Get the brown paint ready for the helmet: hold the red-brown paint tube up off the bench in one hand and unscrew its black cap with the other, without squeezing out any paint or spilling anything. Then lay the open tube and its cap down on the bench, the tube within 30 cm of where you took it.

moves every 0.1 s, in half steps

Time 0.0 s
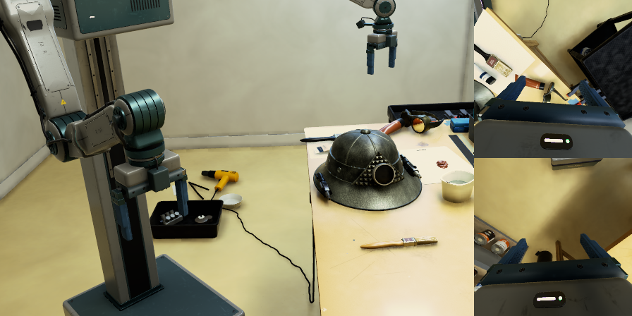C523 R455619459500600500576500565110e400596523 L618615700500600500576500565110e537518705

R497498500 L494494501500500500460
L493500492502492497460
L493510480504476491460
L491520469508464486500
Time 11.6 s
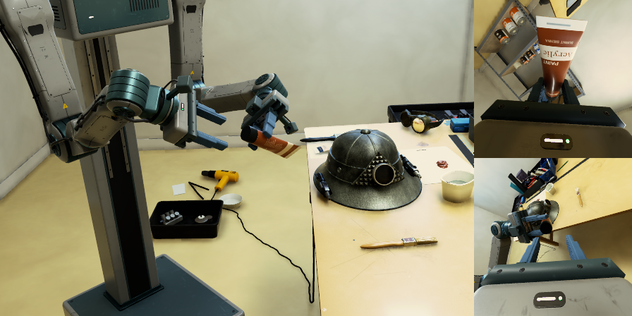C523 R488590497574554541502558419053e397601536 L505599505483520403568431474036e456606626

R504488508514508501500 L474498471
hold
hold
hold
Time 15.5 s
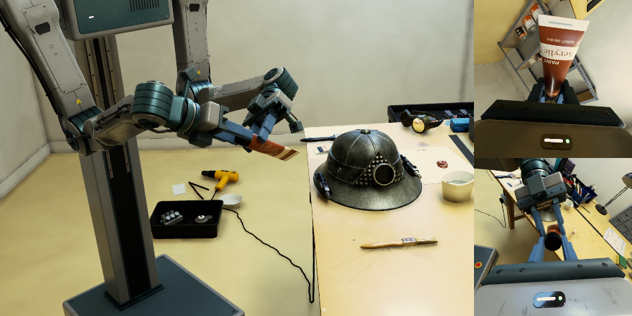C523 R498595502575552542566449445033e404600544 L503599503467532411567441454036e463605618

R499498502398430443500 L498500503517512510500
R499496502398432443500 L498500503517512510500
R499496502398432443500 L498500503516510509500
R497494500398430443500 L498498503517510507500
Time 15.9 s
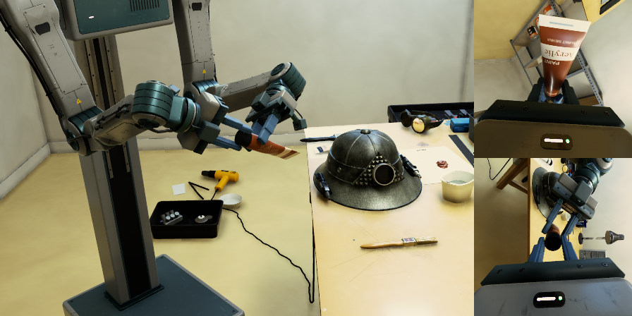C523 R498596502574552542553416511033e404600545 L503600503459539417566450444036e468604614

R497494500398430443500 L496498502517510507500
R497494500398430443500 L496500502517512510500
R498496499398430443500 L496500502517512510500
R499496502398430443500 L498500503517512510500
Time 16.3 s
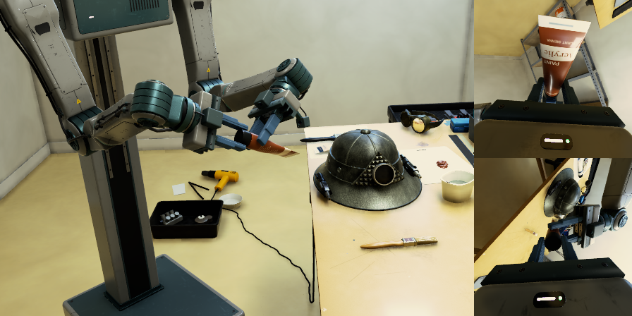C523 R498596502575553541510430571033e404600545 L502600503452544424565459436036e472603611

R499494502398430443500 L498498503516512509500
R499494502400430444500 L496498502516512509500
R499494502400428444500 L496498502516512509500
R497496500400428444500 L496500502517512507500
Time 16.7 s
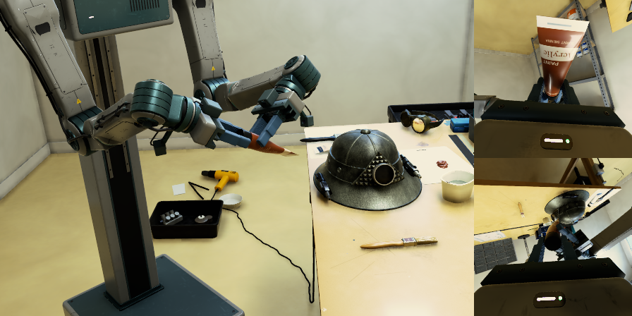C523 R498595502575553541461485591033e404600545 L502600504445548432562469428036e476601607

R497496500398428443500 L498500503517512507500
R497498500398430443500 L498500503517512507500
R499496502398430443500 L498498503516512509500
R499496502400430444500 L498498503516512509500
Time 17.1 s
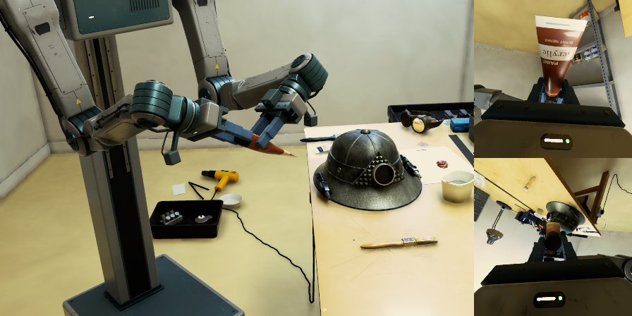C523 R498595502575552541435548559033e403600545 L502600504438551441558479421036e480599603

R497496500398430443500 L498496503516512509500
R497496500398430443500 L498498503517510510500
R497496500400432444500 L496498502516510509500
R497496500412440451500 L496498502514510508500
